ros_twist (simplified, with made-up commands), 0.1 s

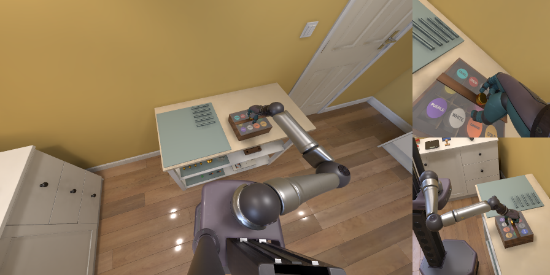R 604 -117 93, 3 -1 -100, 94 34 3, 31, tips 15 13 125, 15 75 125, 7 43 74, -10 41 64, -21 39 59. Base. Camera 10 155 812, 51 2 -86, 4 -100 0

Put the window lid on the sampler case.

twist: {linear: {x: -0.011, y: 0.002, z: 0.175}, angular: {x: 0.00, y: 0.00, z: 0.00}}
gripper: {position: 0.028}
thumb: {thumb_x: 0.001, thumb_y: 0.023, thumb_z: -0.001}
index: {index_x: 0.000, index_y: 0.000, index_z: 0.000}
middle: {middle_x: 0.000, middle_y: 0.000, middle_z: 0.000}
ring: {ring_x: 0.000, ring_y: 0.000, ring_z: 0.000}
little: {little_x: 0.000, little_y: 0.000, little_z: 0.000}
cmd_vel: {linear: {x: 0.000, y: 0.000}, angular: {z: 0.00}}
